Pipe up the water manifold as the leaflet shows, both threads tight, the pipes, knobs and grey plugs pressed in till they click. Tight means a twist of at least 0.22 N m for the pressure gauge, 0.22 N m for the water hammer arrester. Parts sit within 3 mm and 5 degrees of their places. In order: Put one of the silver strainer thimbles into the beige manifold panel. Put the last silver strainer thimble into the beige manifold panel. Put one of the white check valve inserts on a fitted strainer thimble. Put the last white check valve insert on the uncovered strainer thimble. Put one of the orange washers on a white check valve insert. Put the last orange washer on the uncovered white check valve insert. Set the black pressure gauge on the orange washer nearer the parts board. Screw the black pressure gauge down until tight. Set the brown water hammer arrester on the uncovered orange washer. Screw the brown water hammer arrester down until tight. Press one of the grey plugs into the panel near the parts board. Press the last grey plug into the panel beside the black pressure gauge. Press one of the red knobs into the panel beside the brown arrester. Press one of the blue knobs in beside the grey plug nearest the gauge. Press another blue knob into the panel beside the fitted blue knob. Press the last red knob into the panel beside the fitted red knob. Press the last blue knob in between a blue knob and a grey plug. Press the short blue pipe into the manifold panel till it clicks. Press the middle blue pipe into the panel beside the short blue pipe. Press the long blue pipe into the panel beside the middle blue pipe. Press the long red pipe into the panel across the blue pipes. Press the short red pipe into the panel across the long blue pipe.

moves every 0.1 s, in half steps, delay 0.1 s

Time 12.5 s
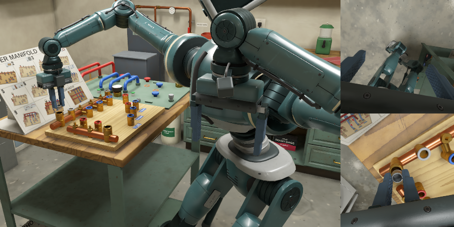C523 R399613530500600500568500574019e459535570 L530577388500600499411500546110e589557357

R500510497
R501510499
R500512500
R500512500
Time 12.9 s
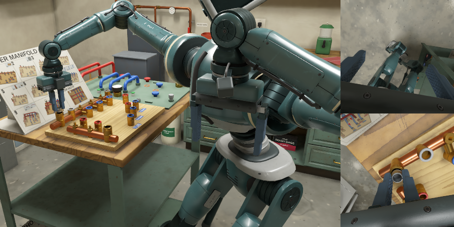C523 R399615530500600500568500574019e458536570 L530577388500600499411500546110e589557357

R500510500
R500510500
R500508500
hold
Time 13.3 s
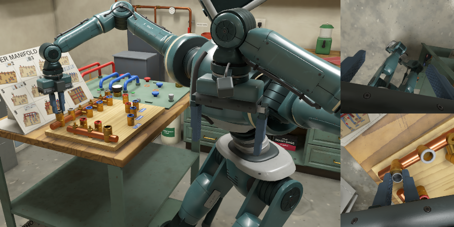C523 R399618530500600500568500574019e458537570 L530577388500600499411500546110e589557357

hold
R500500500500500500510
hold
hold
hold
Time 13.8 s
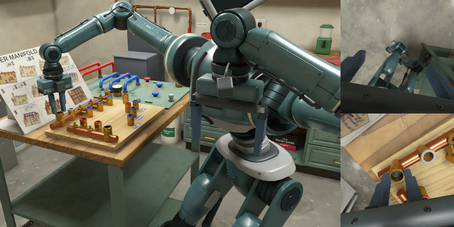C523 R399618530500600500568500574029e458537570 L530577388500600499411500546110e589557357

R500498500
R501488501
R505476507
R525472529
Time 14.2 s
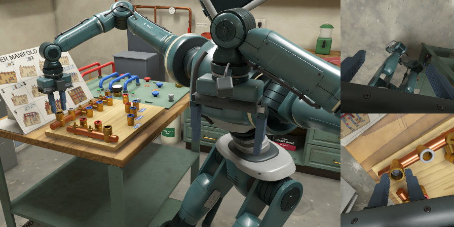C523 R400616530500600500568500574029e458537570 L530577388500600499411500546110e589557357

R548474554500498500500
R564484572500492500500
R570492575500484500507
R562498565500480500500
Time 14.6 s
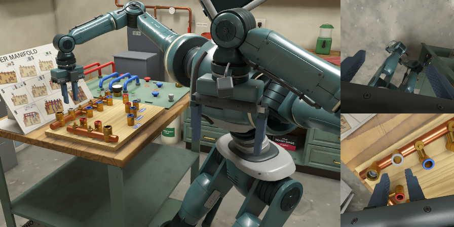C523 R411611542500600500565500576029e468537583 L530577388500600499411500546110e589557357

R551500554501480499500
R545502546501480499500e549528542
R548502549501480499500e556488527
R552498556503478500500
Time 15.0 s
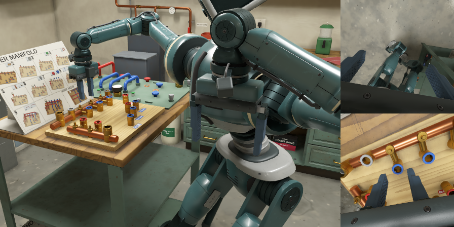C523 R422611554500600499553501585036e480548597 L530578388500600499411500546110e589557357

R555498561503476500500
R564500569501474499500
R570500577500472497500
R576500583500470500500
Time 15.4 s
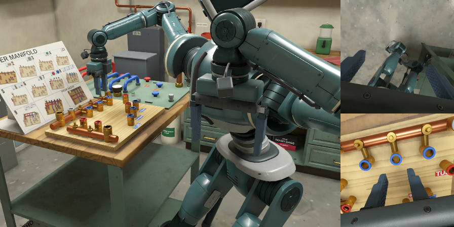C523 R435611568500600500536500593036e497538601 L530577388500600499411500546110e589557357

R576500583500468500500
R573500583501468499500
R573502583501468499500
R573508583501470499500
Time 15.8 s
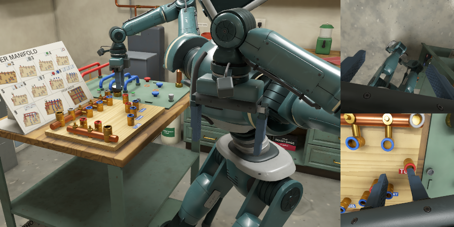C523 R451611586499600500514500599036e518533601 L530577388500600499411500546110e589557357

R570518577501476499500
R554542563501484499500
R534562539
R515558519
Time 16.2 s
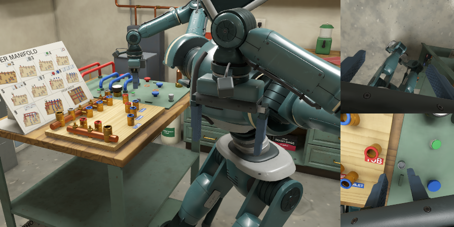C523 R465618601500600499498500600036e533534600 L530577388500600499411500546110e589557357

R503538506
R500520500
hold
hold
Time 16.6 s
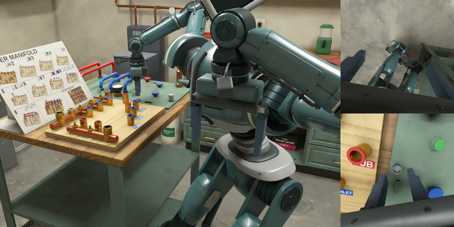C523 R466626602500600500498500600036e532536601 L530577388500600499411500546110e589557357

hold
R500506500
R500514500
R499526499
R499532499
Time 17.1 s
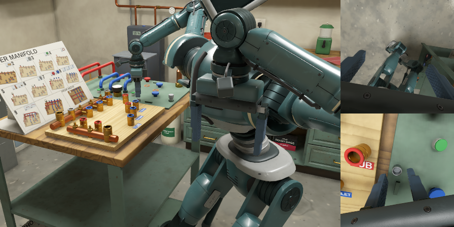C523 R466628602500600500498500600036e531536602 L530577388500600499411500546110e589557357

R499528499
R499516501
R500508500
hold
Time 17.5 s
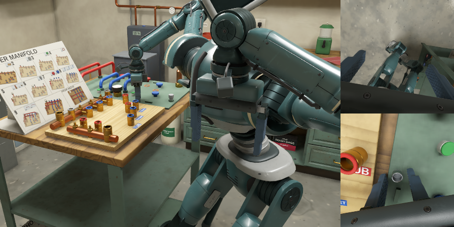C523 R466633602500600500498500600036e529538603 L530577388500600499411500546110e589557357

hold
R500500500500500500480
hold
hold
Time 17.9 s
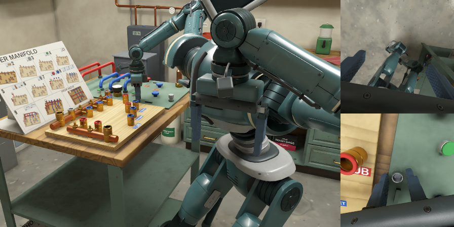C523 R466633602500600500498500600027e528538603 L530577388500600499411500546110e589557357

hold
hold
hold
R500488500
R499472499
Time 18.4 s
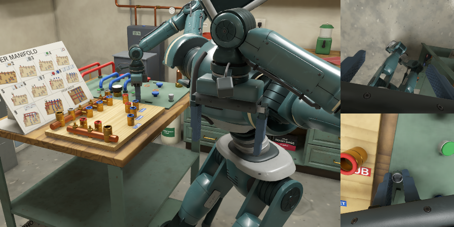C523 R466633602500600500498500600019e528538603 L530577388500600499411500546110e589557357

R495450490
R489432479
R481422461500498500500
R474420449
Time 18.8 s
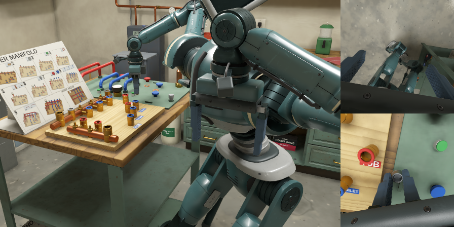C523 R464621599500600500498500600019e531535601 L530577388500600499411500546110e589557357

R467434435
R461450424499498499500
R456466414
R452480410499498501500
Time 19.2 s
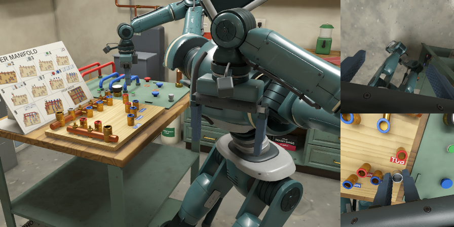C523 R456607584500600501497499600019e527531600 L530577388500600499411500546110e589557357

R452490407499498501500
R453498406
R456500406497496500500
R460500407
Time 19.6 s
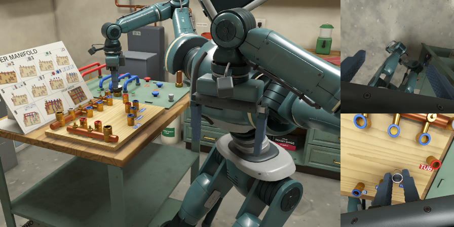C523 R446605564500600501495499600019e510532601 L530577388500600499411500546110e589557357

R469500404
R478502402500498500500
R493500404e416532480
R503498411e437492465
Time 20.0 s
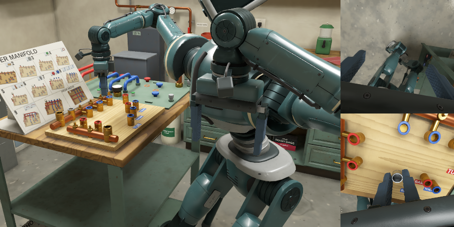C523 R440605542501600501493499600019e490541599 L530577388500600499411500546110e589557357

R513500409499498501500e451452447
R522502401e454434431
R528506398
R528510398497496500500
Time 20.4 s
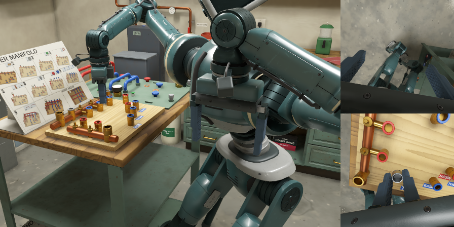C523 R443606522500600501492499600019e477533588 L530577388500600499411500546110e589557357

R525518407
R523524418e459472420
R518522438e465492444
R511514461e474504469
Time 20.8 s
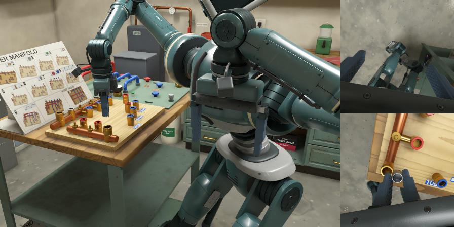C523 R448610503500600501491499600019e468523570 L530577388500600499411500546110e589557357

R505508480e487506485
hold
hold
hold
hold
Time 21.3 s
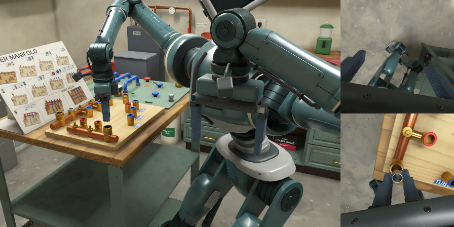C523 R449612499500600500490500600019e464524565 L530577388500600499411500546110e589557357

R500502500
R499508499e493508499
R499512499e489514501
R499512499e489514501
R501510499e490512502
